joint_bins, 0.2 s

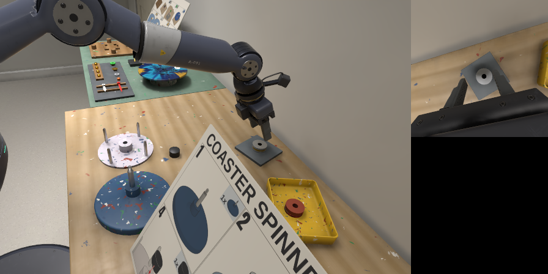R joints 6 75 28 3 53 -8, 812 -66 74, 40 0 -92, 1 -100 0, 56. Torso joints 547. Base. Camera 408 -563 496, 34 72 -60, 92 -39 6

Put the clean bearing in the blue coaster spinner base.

129 131 126 128 127 127 124 128 128 128 128
